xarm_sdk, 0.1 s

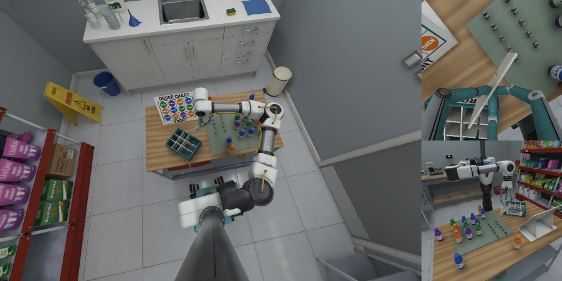R 537 -85 971, 0 0 -100, -94 -34 0, 0, tips 0 -7 199, 3 4 199, -5 4 198. Base. Camera 63 -21 1854, 36 -9 -93, -24 -97 0
arm.set_servo_cartesian([537.0, -84.7, 970.5, -179.9, -0.1, -70.1])
arm.set_gripper_position(0)
arm.move_thumb(0.0, -7.0, 199.1)
arm.move_index(3.5, 4.4, 199.1)
arm.move_middle(-4.7, 4.3, 198.1)
base.move(0.0, 0.0, 0.0)

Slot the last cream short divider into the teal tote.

arm.set_servo_cartesian([492.4, -24.7, 969.4, -179.9, -0.1, -58.1])
arm.set_gripper_position(109)
arm.move_thumb(0.0, 12.8, 191.1)
arm.move_index(-18.4, -10.6, 187.1)
arm.move_middle(16.2, -9.6, 187.2)
base.move(0.0, 0.1, 0.0)
